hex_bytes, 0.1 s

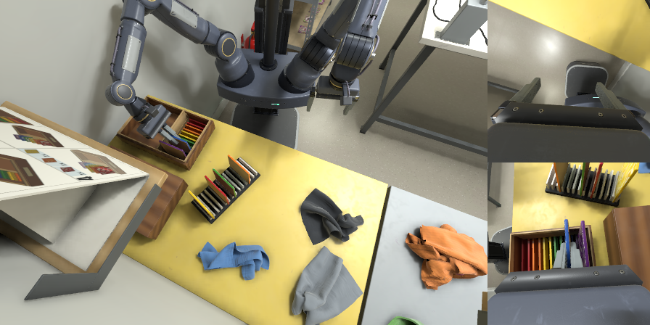R -274 701 418, 52 82 -25, -43 0 -90, 7. L 254 629 481, 0 100 0, -99 0 16, 110. Base. Camera 801, -4 91 42, 100 4 0

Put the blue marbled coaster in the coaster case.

7EB80181E800800800F60800800800800800800000800800800
